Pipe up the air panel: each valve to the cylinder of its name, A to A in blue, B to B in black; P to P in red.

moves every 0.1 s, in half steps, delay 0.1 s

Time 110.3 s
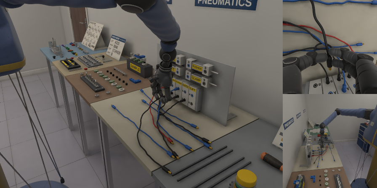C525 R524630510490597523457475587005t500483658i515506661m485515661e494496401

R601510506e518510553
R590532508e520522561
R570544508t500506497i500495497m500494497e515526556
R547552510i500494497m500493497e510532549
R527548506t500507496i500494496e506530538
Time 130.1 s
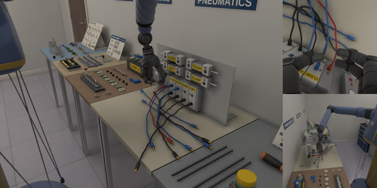C525 R516623546521598499418518555026t500475659i515524660m485523660e505481457

R450476504503464505500
R456472515501464504500
R461470523501464504500
R463470531501462504500
R469474532501462506500
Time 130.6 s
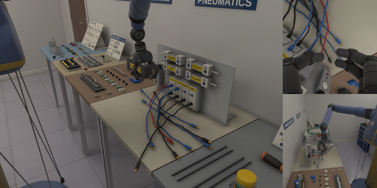C525 R505617549516598508404514524026t500475659i515524660m485523660e504476452

R468484536501464506500e499490514
R468500536501464504500e500496520
R471520531501462504500
R479536524501462506500e505542507
R487546516499464506500e506562499
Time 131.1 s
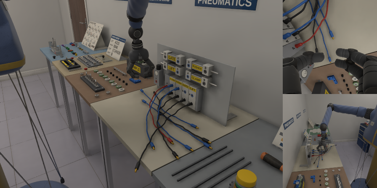C525 R497618558508599513401509488026t500475659i515524660m485523660e504474457

R492550509499464504500e504556499
R495550505499464504500e502538509
R493550505499462504500e501532515
R496546507499464504500e502526521
R493552505499464504500e501544515
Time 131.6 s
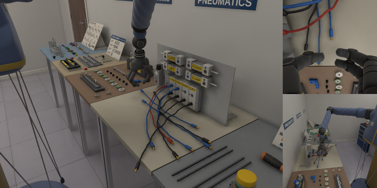C525 R495632561499599512411504455026t500475659i515524660m485523660e505486460

R497548505499464504500
R494554501497464504500
R499542504500470502500e498536520
R495542503500478502500e497538514
R496524501500488500500e498522510
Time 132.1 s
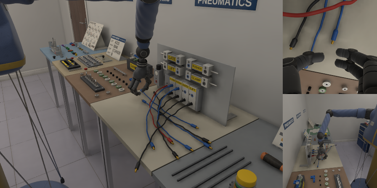C525 R495646561491599509429500430026t500475658i515524660m485523660e505495466

Re499508506
hold
hold
R481504504498506498500
R465510509496512497500
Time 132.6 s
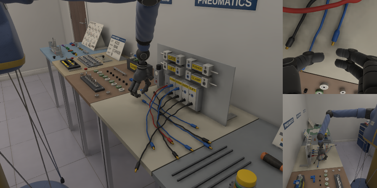C525 R494648561491599509431500428026t500475658i515524660m485523660e504497467

R473530513496516497500
R497544514496516497500
R518534512496510497500
R531510506498504498500
R525496479
